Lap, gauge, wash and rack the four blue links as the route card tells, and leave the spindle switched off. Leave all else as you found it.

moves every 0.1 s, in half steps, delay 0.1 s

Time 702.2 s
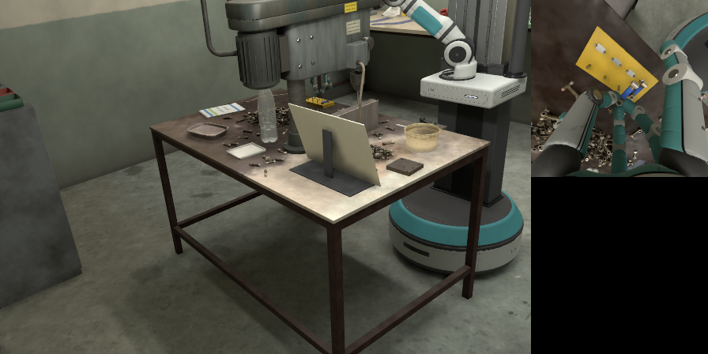C525 R547664831500600500537500407007t500489646i589471646m507509646r493509646l411471645e630557794

hold
hold
hold
hold
hold
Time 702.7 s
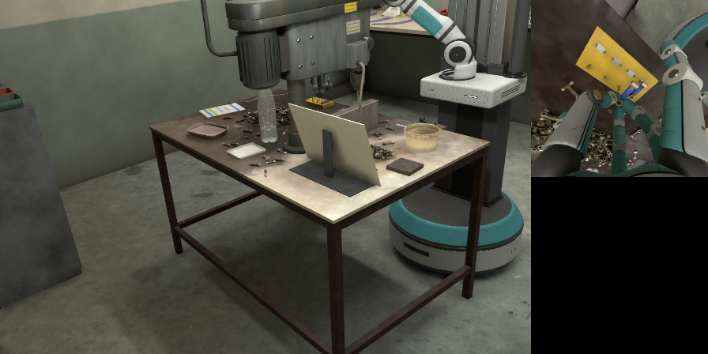C525 R547664831500600500537500407007t500489646i589471646m507509646r493509646l411471645e630557794

hold
hold
hold
hold
hold
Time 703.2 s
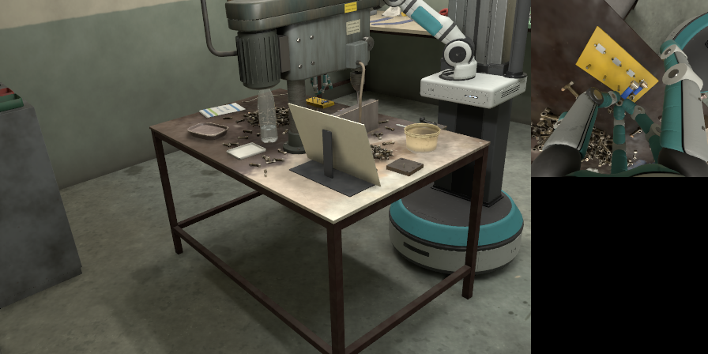C525 R547664831500600500537500407007t500489646i589471646m507509646r493509646l411471645e630557794

hold
hold
hold
R502500499502502499500
R500510500505502496500
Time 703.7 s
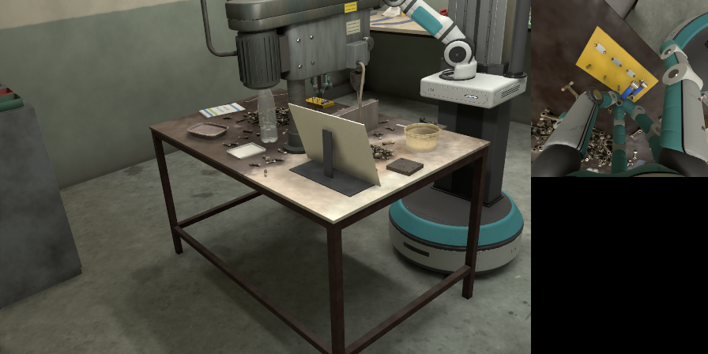C525 R547664831500600500537500407007t500489646i589471646m507509646r493509646l411471645e630557794

R500522500508500493500
R500530500508500491500
R500530500508500493500
R502526499505500496500
R502520499
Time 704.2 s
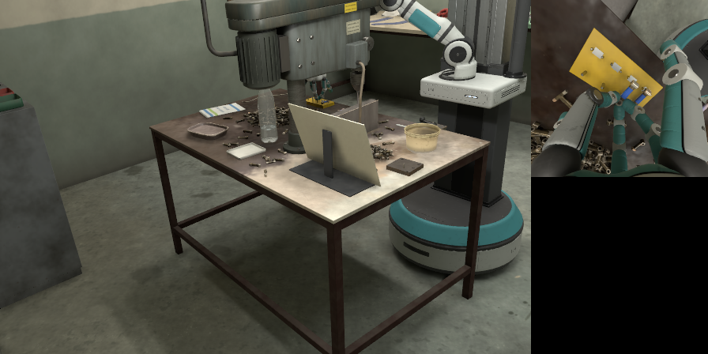C525 R546671831506600506536503407007t500489646i589471646m507509646r493509646l411471645e626561793

R502518499499500503500
R502514499
R502510499499500503500
hold
hold
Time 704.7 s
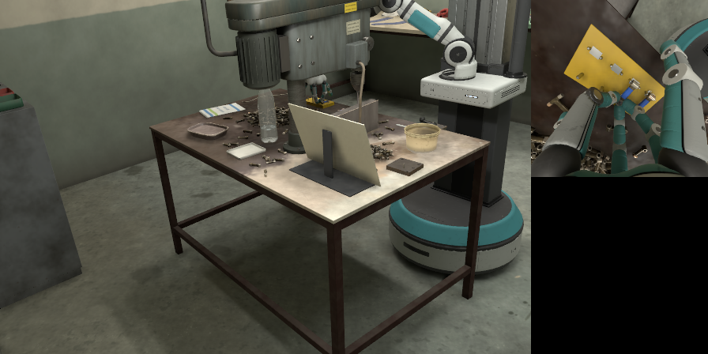C525 R546675831505600506536504407006t500488646i589471646m507509646r494509645l411471645e625562794

hold
hold
Rm495493495r504493496
Rt500505497m497496498r502497498
Rt500499500m500500501r500501500
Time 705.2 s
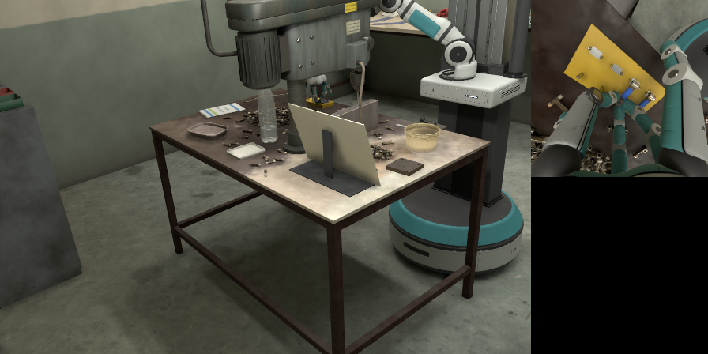C525 R546675831505600506536504407006t500488646i589471646m507509645r493509645l411471645e625562794

Rm500501500
Rt500499500m501501500r499501500
Rt500499500m501502500r499501500
Rt500498500m501502500r499502500
Rt500495500m503505500r497504500
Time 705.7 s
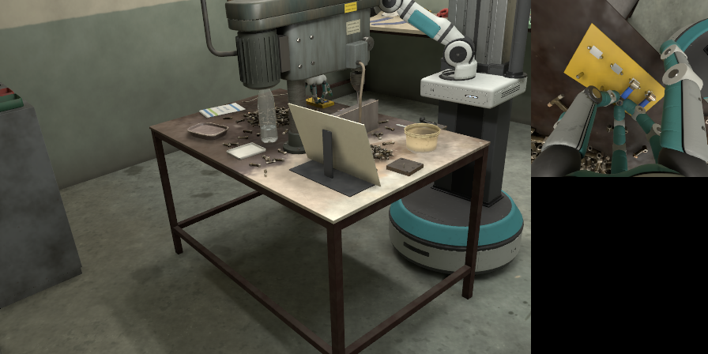C525 R546675831505600506536504407008t500487646i589471646m507509645r493509645l411471645e625562794

Rr497505501
Rt500494501m503505501r496505501
Rm503505502r497505502
Rt500495502r496505502
R504504499t500499501i523493484m501503501r498503502l477493485
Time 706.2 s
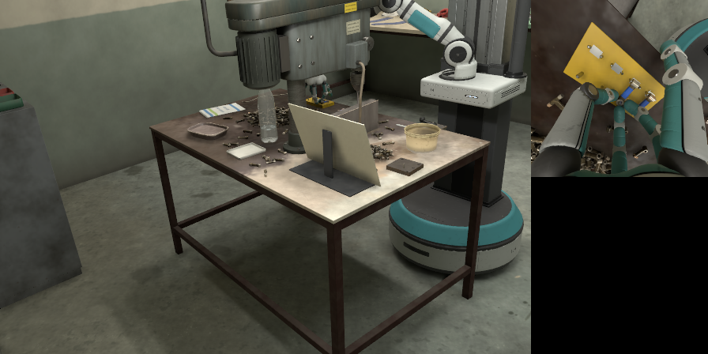C525 R546675831505600506536504407015t500484645i589471646m509512644r491512644l411471645e625562794

Rt500503499i519494487m499499500r500500501l481494488
Rt500507497i510497494m497496498r503496499l491497495
Rt500508496i495502504m496495497r503495498l506502504
Rt500505498i494502504m497497498r502497499l506502505
Rt500501500i494502504m500501501r499501501l506502504
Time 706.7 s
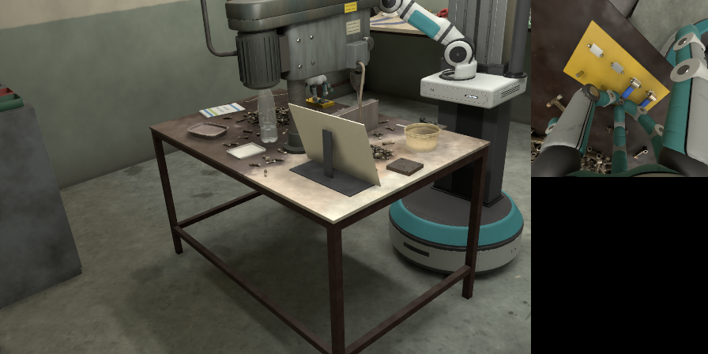C525 R546675831505600506536503407009t500487643i602467638m508510643r493509643l398467638e625562794

Rt500498501i493502504m501502501r498503502l506502504
Rl503501502
Rt500498502i497501502m501502502
Ri501499499r498503502l499500499
Ri503499498l498499498
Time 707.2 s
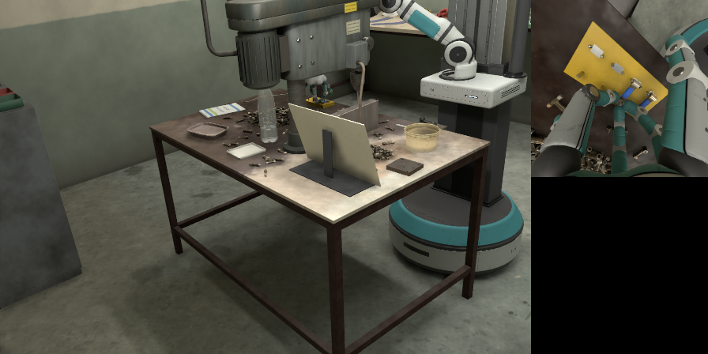C525 R546675831505600506536504407010t500487644i595469642m508511644r493510643l403468641e625562794

Ri504499497
Rt500497501i505498497m502502501l496499497
Rt500497502i506498496m502502502r498503502l495498497
Ri506498496m502503502l494498496
Rt500497502i506498496l495498496
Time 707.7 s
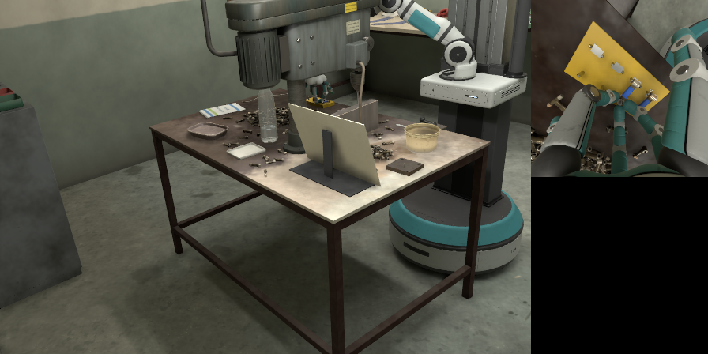C525 R546675831505600506536504407011t500487644i601467638m508511644r492510644l399467638e625562794

Ri505498496r498503502l496499496
Ri504499497l496499497
Ri503499497l496499497
Rt500496502i503499498
Rr498504503l498499499
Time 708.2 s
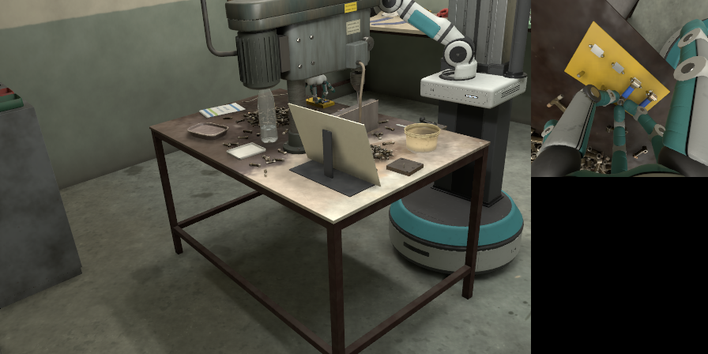C525 R546675831505600506536504407011t500486645i608465633m508511644r492511644l391465633e625562794

hold
Ri500500499
Ri501500499r497504502
R503502497l500500499
R503494497i501500499
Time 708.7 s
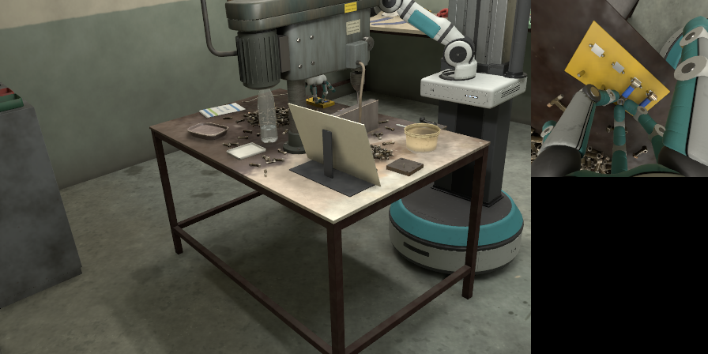C525 R546675831505600506536504407012t500486645i610464631m509511645r492511644l390464632e625562794

R506484494l499500499
R516472486t500498500i502499498m501503501l497499498
R531466475i502499498m501502501r499501501
R552472459t500499500
R567482448497500499500
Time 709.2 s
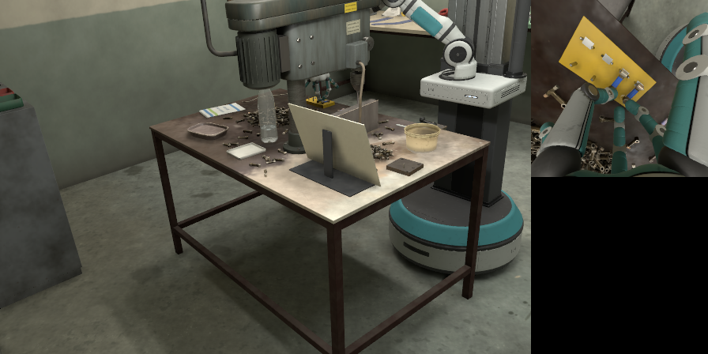C525 R551670827505600506537504407020t500482646i612463629m510514646r489514646l387463629e629557792

R575490441
R579496441
R583504444
R582512449
R578516455
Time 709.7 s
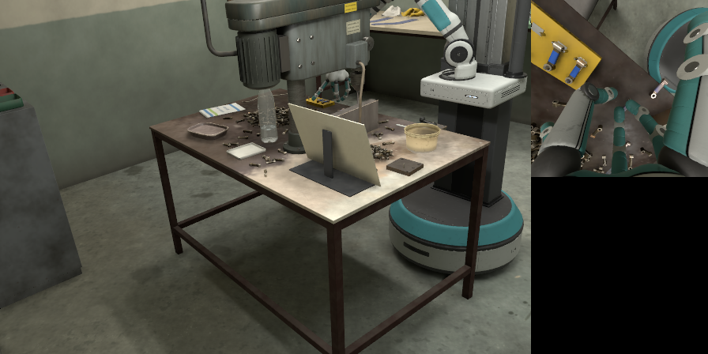C525 R572669811505600505537503407021t500481647i613463629m511515647r489515647l387463629e643543784

R567516462
R549512475497500499500
R529506486
R511502494
hold
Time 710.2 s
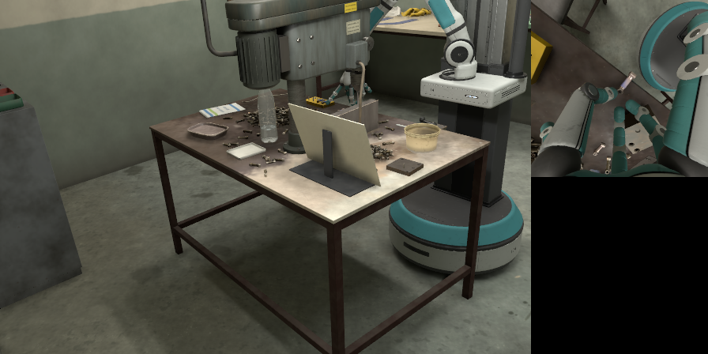C525 R586672804505600504537502407021t500481647i613463629m511515647r489515647l387463629e651538780

hold
hold
hold
hold
hold
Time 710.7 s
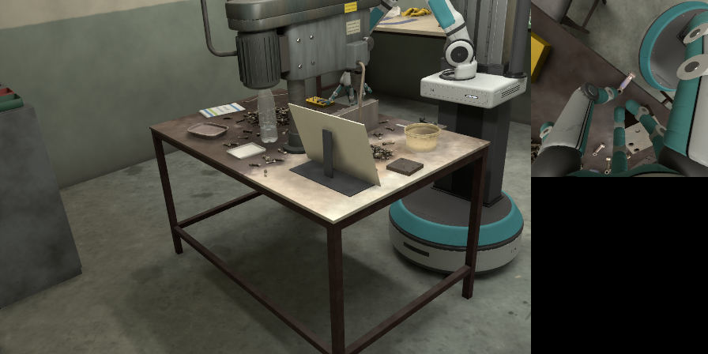C525 R586673804505600504537501407021t500481647i613463629m511515647r489515647l387463629e651538780

hold
hold
hold
hold
R503506503
